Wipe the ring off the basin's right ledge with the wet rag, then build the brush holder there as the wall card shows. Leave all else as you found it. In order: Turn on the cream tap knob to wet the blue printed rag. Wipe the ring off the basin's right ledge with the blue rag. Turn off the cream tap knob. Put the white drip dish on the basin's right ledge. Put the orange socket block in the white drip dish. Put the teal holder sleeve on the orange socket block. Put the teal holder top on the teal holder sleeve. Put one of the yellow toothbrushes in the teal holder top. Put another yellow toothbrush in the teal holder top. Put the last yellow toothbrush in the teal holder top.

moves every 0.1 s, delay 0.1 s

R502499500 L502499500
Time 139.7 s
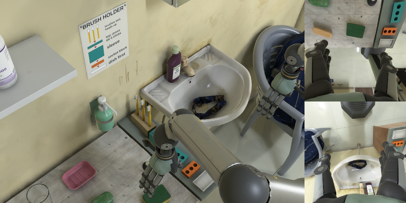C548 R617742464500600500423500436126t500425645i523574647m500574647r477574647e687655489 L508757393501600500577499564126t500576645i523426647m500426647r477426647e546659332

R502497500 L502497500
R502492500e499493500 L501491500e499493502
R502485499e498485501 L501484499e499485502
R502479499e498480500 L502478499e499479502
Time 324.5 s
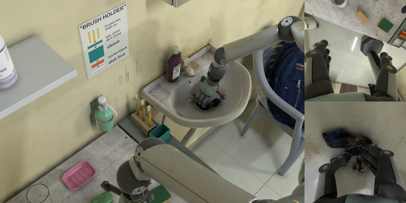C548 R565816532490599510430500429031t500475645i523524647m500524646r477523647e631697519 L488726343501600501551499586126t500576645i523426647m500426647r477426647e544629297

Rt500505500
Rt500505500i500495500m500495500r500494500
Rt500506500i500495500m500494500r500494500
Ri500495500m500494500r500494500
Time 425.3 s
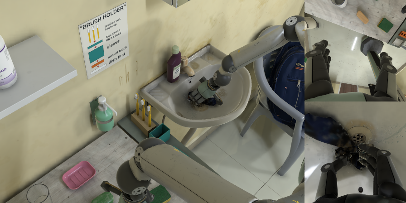C548 R556813535468589532430500429018t500481645i523516647m500517647r477518647e636698521 L488726343501600501551499586126t500576645i523426647m500426647r477426647e544629298

Rt500505500i500495500m500495500r500493499
Rt500506500i500495500m500495500r500493499
Rt500506500i500494500m500495500r500493499
Rt500506500i500494500m500495500r500494500
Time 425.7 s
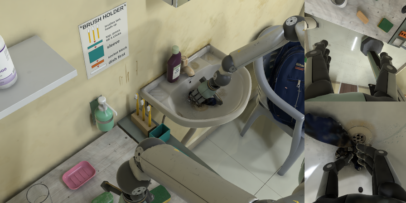C548 R556813535468589532430500429008t500485645i523511647m500511647r477513647e636698521 L488726343501600501551499586126t500576645i523426647m500426647r477426647e544629298

Rt500506500i500494500m500495500r500494500
Rt500506500i500494500m500495500r500494500
Rt500507499i500493499m500494499r500494499
Rt500507499m500493499r500493499
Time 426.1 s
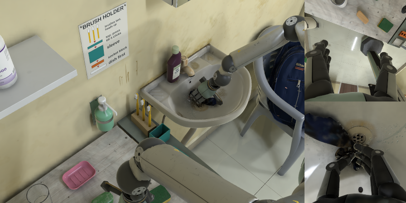C548 R556813535468589532430500429000t500490646i523506647m500508647r477508647e636698521 L488726343501600501551499586126t500576645i523426647m500426647r477426647e544628298

Rt500504498i500498499m500497499r500498499
Rt500508497i500497499m500494498r500497499
Rt500511495i500495498m500492497r500495498
Rt500513494i500494497m500491496
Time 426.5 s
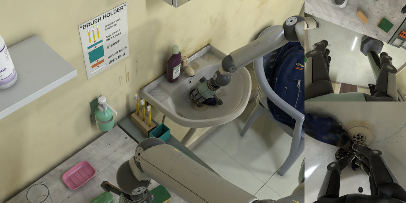C548 R556813535468589532430500429000t500491646i523502647m500508648r477505647e636698521 L488726343501600501551499586126t500576645i523426647m500426647r477426647e544629298

Ri500495498r500495498
hold
hold
hold
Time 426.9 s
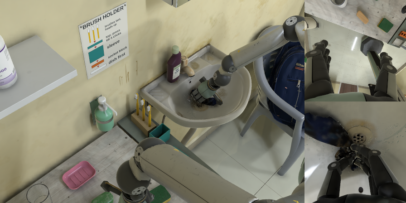C548 R556813535468589532430500429000t500495645i523499646m500510649r477501646e636698521 L488726343501600501551499586126t500576645i523426647m500426647r477426647e544628298

hold
hold
hold
R501499501
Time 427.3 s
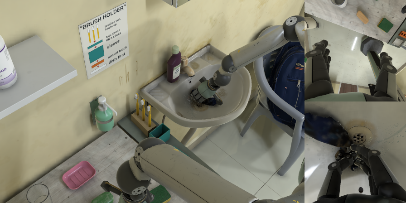C548 R556813535468589532430500429000t500496644i523498646m500510649r477501645e636698521 L488726343501600501551499586126t500576645i523426647m500426647r477426647e544628298

R502497501
R506487500498500499500
R510474498495499498500
R514462498493499497500t500506497
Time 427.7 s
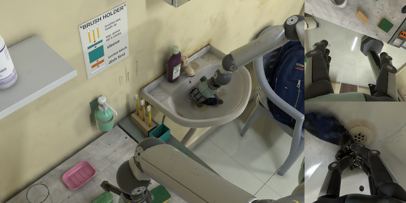C548 R557811535468590531430500429000t500498644i523498645m500509648r477500645e638697522 L488726343501600501551499586126t500576645i523426647m500426647r477426647e544629297

R517453500491499496500
R516450507491499496500e518472505
R513451515491499495500
R508455524490499495500
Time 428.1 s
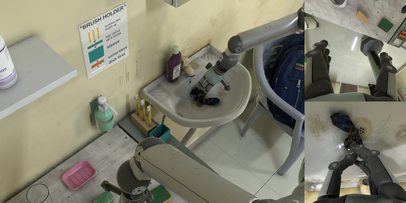C548 R563793536472594520431495428000t500498643i523497645m500510649r477500645e648686525 L488726343501600501551499586126t500576645i523426647m500426647r477426647e544629297

R502459532490499495500t500496502i500507502m500494498r500504502
R495471537490499495500
R486485537491499496500t500497501e455492490
R482493536492499496500
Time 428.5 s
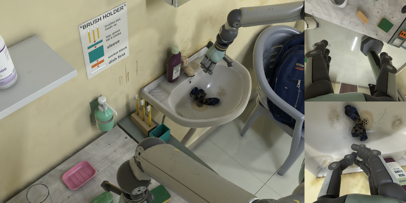C548 R564776548479598505431489428000t500496645i523501646m500509649r477502646e646679524 L488726343501600501551499586126t500576645i523426647m500426647r477426647e544629298

R482497531495500497500i500501500r500501500
R486502525496500498500t500501500
R490504519497500499500m500495498
R495507512
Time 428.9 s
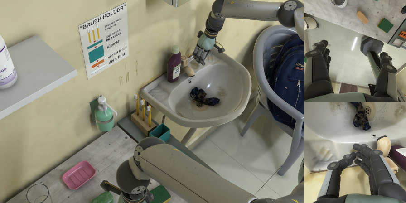C548 R557776562484599495431485429000t500494645i523504647m500509649r477503647e624681517 L488726343501600501551499586126t500576645i523426647m500426647r477426647e544629297

R499507506
R502504503
hold
R502500499t500500499
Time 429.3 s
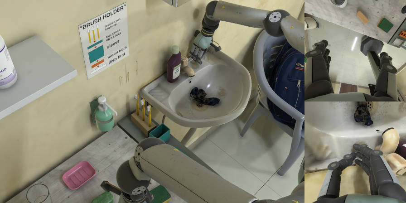C548 R555779566484598494431484429000t500495645i523504647m500509649r477504646e614686512 L488726343501600501551499586126t500576645i523426647m500426647r477426647e545629297

hold
hold
Rt500501500i500499500r500499500
Rt500502499i500499499
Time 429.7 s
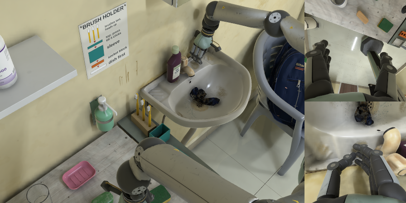C548 R555779566484598494431484429000t500494644i523504647m500508649r477504646e614687512 L488726343501600501551499586126t500576645i523426647m500426647r477426647e544629297

hold
R503499498
hold
R503499499
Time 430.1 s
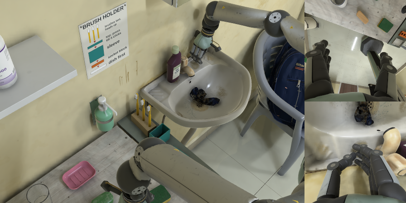C548 R555779566484598494431484429000t500495644i523502646m500508649r477503646e615686513 L488726343501600501551499586126t500576645i523426647m500426647r477426647e544629297

hold
hold
hold
hold
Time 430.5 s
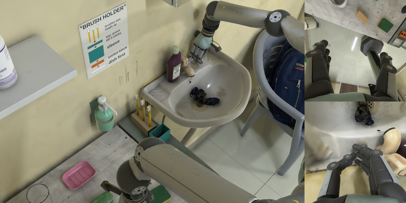C548 R555779566484598494431484429000t500495644i523502646m500508649r477503646e615686513 L488726343501600501551499586126t500576645i523426647m500426647r477426647e544629297

hold
Rt500501500
R502499498
Rm500496498
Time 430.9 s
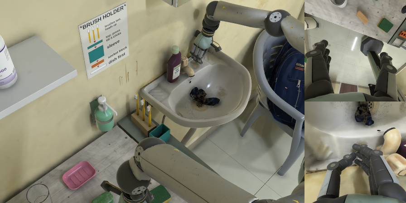C548 R555779566484598494431484429000t500495644i523502646m500508649r477503646e615686513 L488726343501600501551499586126t500576645i523426647m500426647r477426647e544629297

hold
hold
hold
Rt500501499
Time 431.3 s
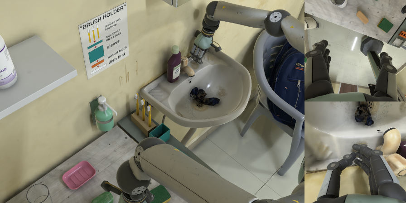C548 R555779566484598494431484429000t500495644i523502646m500508648r477503646e615686513 L488726343501600501551499586126t500576645i523426647m500426647r477426647e544629297

hold
hold
hold
Rr500500499
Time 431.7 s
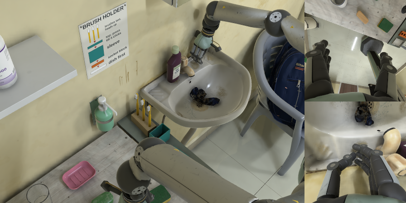C548 R555779566484598494431484429000t500495644i523502646m500508648r477503646e615686513 L488726343501600501551499586126t500576645i523426647m500426647r477426647e544629297

hold
hold
hold
hold
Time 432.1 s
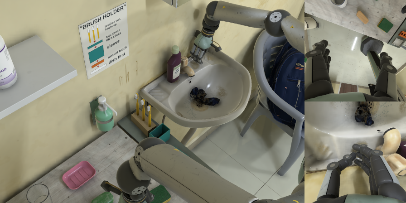C548 R555779566484598494431484429000t500494644i523502646m500508648r477502646e615686513 L488726343501600501551499586126t500576645i523426647m500426647r477426647e544629297

hold
hold
Rm500496498
hold
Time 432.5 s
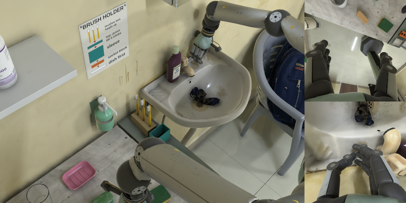C548 R555779566484598494431484429000t500494644i523502646m500508648r477503645e615686513 L488726343501600501551499586126t500576645i523426647m500426647r477426647e544629297

hold
hold
hold
hold
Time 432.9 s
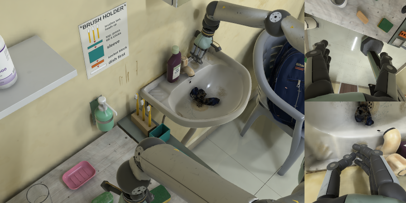C548 R555779566484598494431484429000t500495644i523502646m500508648r477503645e615686513 L488726343501600501551499586126t500576645i523426647m500426647r477426647e544629297

hold
hold
R506495493t500500499i500501500m500497498r500501500
R510491487t500492501i500508501m500504499r500508501
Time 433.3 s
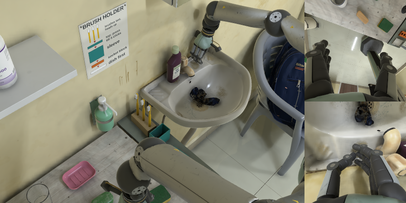C548 R555779566484598494431484429000t500495644i523502646m500508648r477503645e615686513 L488726343501600501551499586126t500576645i523426647m500426647r477426647e544629297

R514492478501500500500t500482501i500516501m500515500r500517501
R517495470503500499500t500479501i500519501m500513500r500519501e542497518
R519499463505500499500t500483500i500517500m500515499r500516500e544500516
R520505458506500500500t500490500m500508499r500510500
